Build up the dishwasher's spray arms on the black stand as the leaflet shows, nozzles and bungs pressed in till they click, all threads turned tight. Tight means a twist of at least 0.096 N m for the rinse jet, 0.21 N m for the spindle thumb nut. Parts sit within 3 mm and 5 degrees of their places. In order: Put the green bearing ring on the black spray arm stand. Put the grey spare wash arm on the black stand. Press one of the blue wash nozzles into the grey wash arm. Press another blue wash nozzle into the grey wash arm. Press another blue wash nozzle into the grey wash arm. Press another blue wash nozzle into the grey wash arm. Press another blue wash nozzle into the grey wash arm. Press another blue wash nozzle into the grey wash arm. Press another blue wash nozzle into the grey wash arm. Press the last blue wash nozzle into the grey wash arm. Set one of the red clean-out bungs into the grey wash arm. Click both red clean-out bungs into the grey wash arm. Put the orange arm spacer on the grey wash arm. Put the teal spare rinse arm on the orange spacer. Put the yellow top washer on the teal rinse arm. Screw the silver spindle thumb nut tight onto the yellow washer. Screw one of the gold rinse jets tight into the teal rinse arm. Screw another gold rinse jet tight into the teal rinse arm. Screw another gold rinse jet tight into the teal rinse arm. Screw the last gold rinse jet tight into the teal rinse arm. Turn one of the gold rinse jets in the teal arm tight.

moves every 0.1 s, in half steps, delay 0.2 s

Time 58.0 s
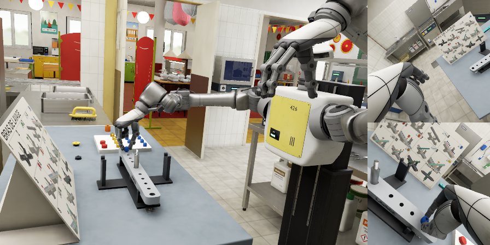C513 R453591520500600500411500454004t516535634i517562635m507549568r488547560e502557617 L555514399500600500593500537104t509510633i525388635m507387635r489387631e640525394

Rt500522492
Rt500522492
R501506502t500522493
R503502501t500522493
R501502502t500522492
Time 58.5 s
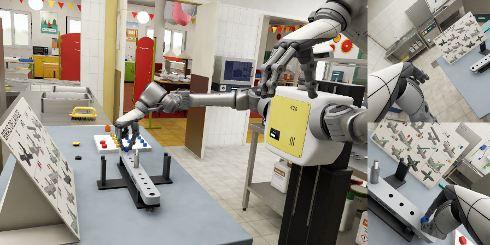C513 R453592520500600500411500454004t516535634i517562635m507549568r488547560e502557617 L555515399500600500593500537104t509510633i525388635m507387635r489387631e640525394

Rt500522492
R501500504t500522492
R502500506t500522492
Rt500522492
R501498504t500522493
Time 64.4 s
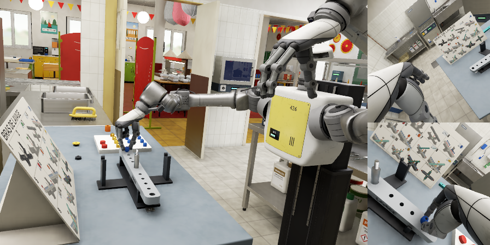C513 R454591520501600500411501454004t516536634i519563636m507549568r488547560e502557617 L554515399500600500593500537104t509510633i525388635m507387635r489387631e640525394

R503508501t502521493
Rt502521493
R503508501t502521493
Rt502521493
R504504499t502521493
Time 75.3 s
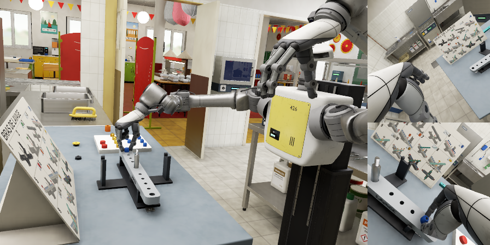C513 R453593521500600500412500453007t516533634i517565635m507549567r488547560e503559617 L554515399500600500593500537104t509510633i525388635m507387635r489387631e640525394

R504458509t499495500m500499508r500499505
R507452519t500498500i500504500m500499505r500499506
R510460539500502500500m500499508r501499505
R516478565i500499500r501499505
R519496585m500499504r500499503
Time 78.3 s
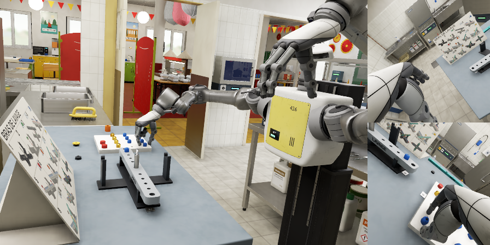C513 R465602571500600500411500455016t515528634i516573636m507547580r489543571e527554664 L554514399500600500593500537104t509510633i525388635m507387635r489387631e640525394

Rt500503500i500494500
Rt500504500i500494500
Rt500501500
R501496502t500507498i501492497m500500499r500500499
R503486501t501515495i503484494m500500496r500500497
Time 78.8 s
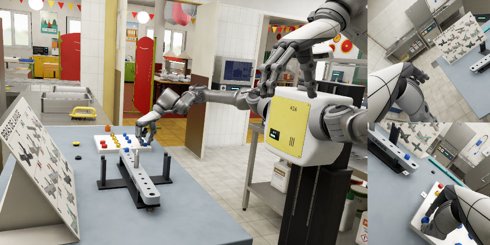C513 R466602571500600500411500455007t516533634i517565636m507547580r489543571e527554664 L554514399500600500593500537104t509510633i525388635m507387635r489387631e640525394

R502472499t502522492i504479491
R502456495t502521493m500500497r500500497
R500446487t502521493i503479491m500500497r500500497
R496450465t502521493m500500497r500500497e471488468
R491458443t502521493m500500497r500500497e454494447
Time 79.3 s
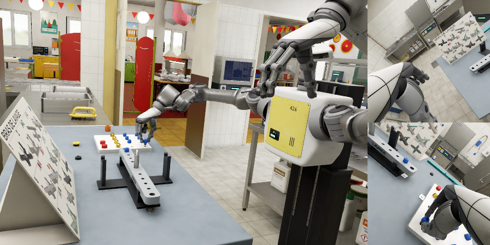C513 R466597571500600500411500455004t516535634i518563635m507547576r489543568e526552664 L554514399500600500593500537104t509510633i525388635m507387635r489387631e640525394

R491464424t502521493i504480492m500500497r500501497e446504431
R488470412t502521493m500500497r500501497e444514419
R488470406500498500500t502521493m500500497r500501497
R490476405t502521493m500500497r500501498
R488478406t502521493m500501497r500501499
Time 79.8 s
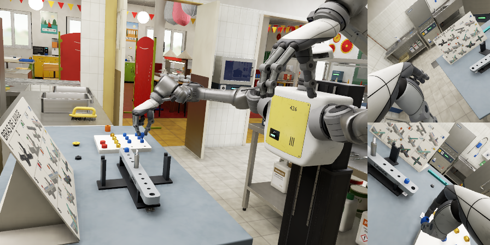C513 R463586554500600500411500455004t516535634i519563636m507548571r489544563e515551649 L554514399500600500593500537104t509510633i525388635m507387635r489387631e640525394

R488482406t502521493r500502499
R488486406t502521493
R489490408499498503500t502521493
R489498421t503521493
R492510439t503521493
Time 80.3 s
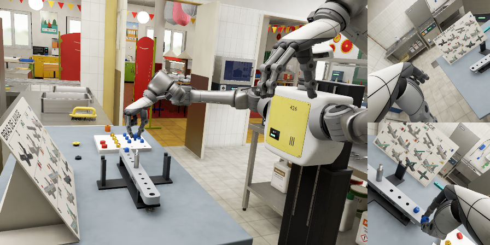C513 R459581527501600500411501454004t516535634i519563636m507549568r489547560e503552623 L554515399500600500593500537104t509510633i525388635m507387635r489387631e640525394

R495524463
R498536484
R499534496
R501524502e501512497
R501512504e500502500
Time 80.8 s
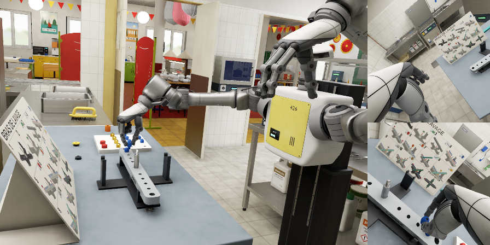C513 R457585512500600500412500453004t516535634i519563636m507549568r489547560e501555609 L554515399500600500593500537104t509510633i525388635m507387635r489387631e640525394

hold
hold
hold
hold
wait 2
R501498504
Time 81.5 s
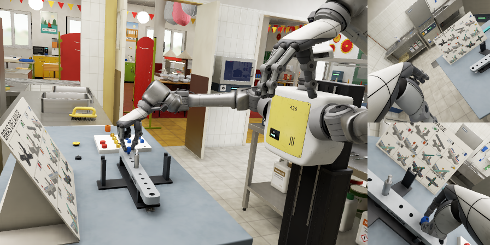C513 R457589512500600500412500453004t516535634i519563636m507549568r489547560e501557609 L554515399500600500593500537104t509510633i525388635m507387635r489387631e640525394

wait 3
R501502504
R501504504
R501508504t505521493
R501508504t505521493
Rt505521493
R501502502t506521493
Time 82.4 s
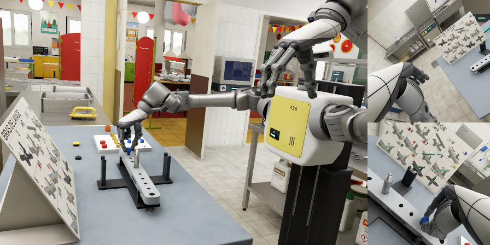C513 R457590512500600500412500453004t516535634i519563636m507549568r489547560e501557610 L554515399500600500593500537104t509510633i525388635m507387635r489387631e640525394

Rt506521493
Rt506521493
Rt506521493
R501506502t506521493
R501512502t506521493
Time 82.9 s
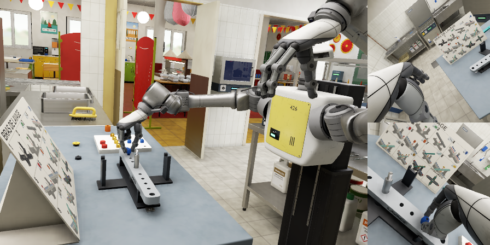C513 R457591512500600500412500453004t516535634i519563636m507549568r489547560e501558610 L555515399500600500593500537104t509510633i525388635m507387635r489387631e640525394

R501516504t506521493
R501518504t507521493
R501520502t507521493
R501520502t507521493
R501510504t507521493
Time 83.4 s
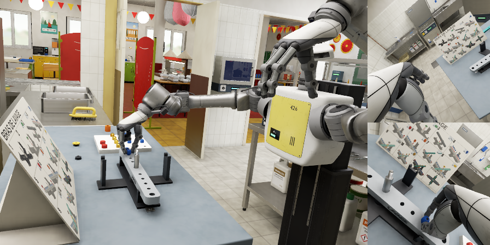C513 R457592512499600500412499453004t516535634i519563636m507549568r489547560e501559610 L555514399500600500593500537104t509510633i525388635m507387635r489387631e640525394

R501498504t507521493
Rt507521493
R501498504t507521493
Rt508521492
Rt508521493
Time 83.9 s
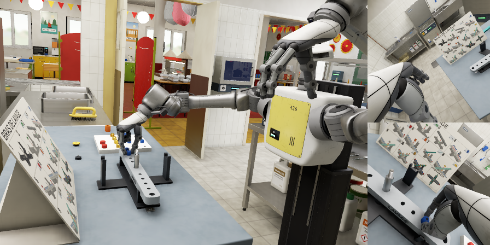C513 R457593512500600500412500453004t516535634i519563636m507549568r489547560e501559610 L554515399500600500593500537104t509510633i525388635m507387635r489387631e640525394

Rt506516495i501484494
Rt502505499i500495499
Rt500499500i501500500
Ri501500500
Rt500499500i500500499
Ri499500500
R501496502t499497500i499503500
R501480504t499493500i499508500m500499504r500499503
R500462506i498509499m500499506r500497506
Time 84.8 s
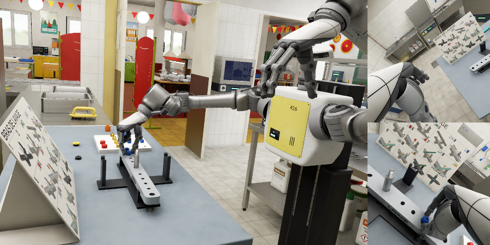C513 R457593512500600500412500453008t516533634i519566636m507549568r489547560e502559610 L554515399500600500593500537104t509510633i525388635m507387635r489387631e640525394

R500454517t499497500i498505499m500500506r500497507
R497456533m500500507r500498507
R491470561t500501500m500500506
R487484586m500499504r500500503
R487496601499502498500m499500502e520488580
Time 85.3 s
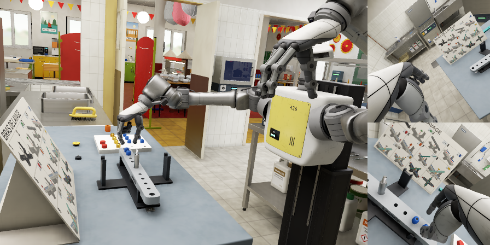C513 R456583517500600500412499453018t515527634i517574635m507547577r489543569e501555613 L554515399500600500593500537104t509510633i525388635m507387635r489387631e640525394

R484502606
R484506606m500500501
R484508606
R485510608
R485512608
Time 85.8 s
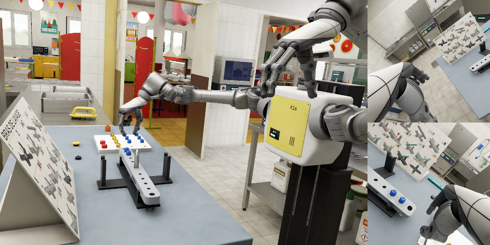C513 R452583545500600499411500454017t515528634i517574635m507547580r489543571e508552635 L554514399500600500593500537104t509510633i525388635m507387635r489387631e640525394

R486516606502502499500
R486520599e542482561
R489528579e534494545
R493538556500500500500e524508529
R495550532e515518516
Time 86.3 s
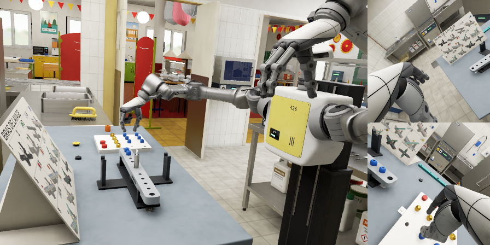C513 R447588573500600500411500455017t515528634i517574635m507547580r489543571e520549656 L554514399500600500593500537104t509510633i525388635m507387635r489387631e640525394

R499556513e503526501
R501544502e499522496
R504530500
R503514501
hold
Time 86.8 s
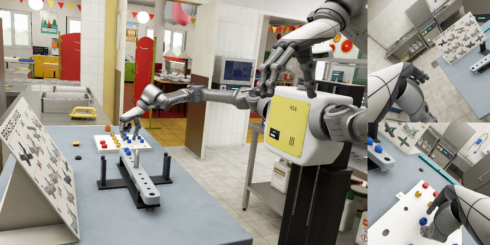C513 R446601578500600500411500454017t515528634i517574635m507547580r489543571e524553661 L554515399500600500593500537104t509510633i525388635m507387635r489387631e640525394

hold
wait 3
R502496499
hold
R502498499
hold
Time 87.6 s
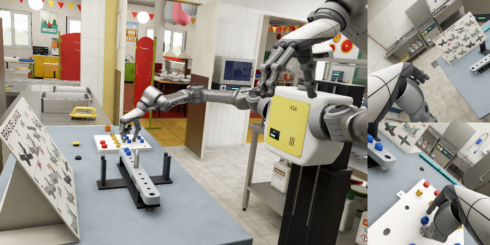C513 R446602578500600500411500454017t515528634i517574635m507547580r489543571e524554661 L554514399500600500593500537104t509510633i525388635m507387635r489387631e640525394

hold
Rt500502500
R503498501500502500500t501505500i500497500
hold
Rt501504500i500497500
Rt501504500i500497500
Ri500497500
Rt501504500i500497500
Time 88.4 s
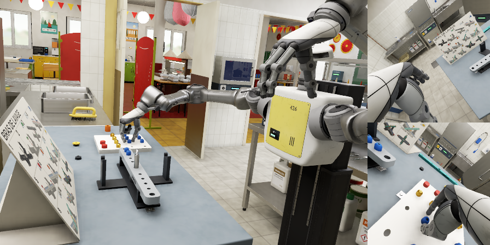C513 R446602578500600500411500455010t516533634i517571635m507547580r489543571e524554661 L554514399500600500593500537104t509510633i525388635m507387635r489387631e640525394

Rt500499500i500496500
Ri500496500
R501496502i500496500
R503486501i500498500
R502472499t501509498i501494498m500500499r500500499
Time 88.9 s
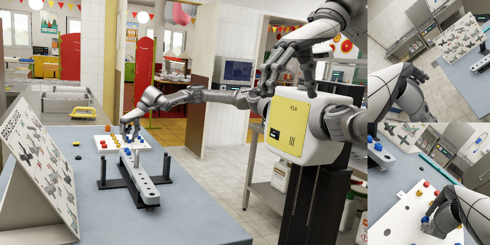C513 R447602578500600500411500455007t516534634i517567635m507547580r489543571e524554661 L554514399500600500593500537104t509510633i525388635m507387635r489387631e640525394

R504456494t502517495i502487495m500500497r500500497
R506446483t502523492i503481492m500500496
R509448460t502521493r500500497
R513458437t502520493m500500497r500500497
R517466419500498500500t502520493m500500497r500500497
